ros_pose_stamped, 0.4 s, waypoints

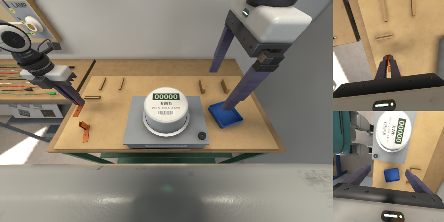R 360 -146 261, 1 1 -100, 100 1 1, 128. L 438 385 87, 0 0 -100, -3 -100 0, 12. Base. Head 0 57. Camera 139 0 475, 54 0 -84, 0 -100 0
right_pose: {position: {x: 0.3604, y: -0.1458, z: 0.2606}, orientation: {x: -0.705, y: -0.709, z: -0.005, w: 0.000}}
right_gripper: {position: 0.1280}
left_pose: {position: {x: 0.4380, y: 0.3848, z: 0.0875}, orientation: {x: 1.000, y: -0.016, z: 0.001, w: 0.001}}
left_gripper: {position: 0.0118}
base: {forward: 0.0000, left: 0.0000, turn_left: 0.000}
head: {pan: -0.002, tilt: 1.002}

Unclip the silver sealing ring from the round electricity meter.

right_pose: {position: {x: 0.3605, y: -0.1452, z: 0.2604}, orientation: {x: -0.705, y: -0.709, z: -0.005, w: 0.000}}
left_pose: {position: {x: 0.4381, y: 0.3909, z: 0.0402}, orientation: {x: 1.000, y: 0.001, z: 0.001, w: -0.001}}
left_gripper: {position: 0.0000}
base: {forward: 0.0000, left: 0.0000, turn_left: 0.001}
head: {pan: -0.002, tilt: 1.000}
